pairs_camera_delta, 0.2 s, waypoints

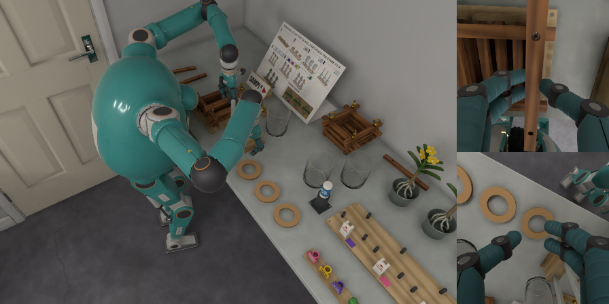R 68 -7 1257, -1 64 77, -88 -37 30, 25, tips 0 -22 146, 12 21 147, -12 20 146. L -1 -236 1534, -2 62 79, 52 68 -52, 12, tips 0 15 145, 12 -14 146, -12 -14 147. Base. Camera 1178, 1 -63 -78

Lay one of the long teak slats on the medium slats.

R: position x=+0 y=+0 z=+0 grip=-1 thumb thumb_x=+0 thumb_y=+1 thumb_z=+0 index index_x=+0 index_y=+0 index_z=+0 middle middle_x=+0 middle_y=+0 middle_z=+0 | L: position x=+0 y=+4 z=+5 grip=-11 thumb thumb_x=+0 thumb_y=-27 thumb_z=-14 index index_x=+0 index_y=+21 index_z=-10 middle middle_x=+0 middle_y=+22 middle_z=-10 | base forward=+0 left=+0 turn_left=+0.0
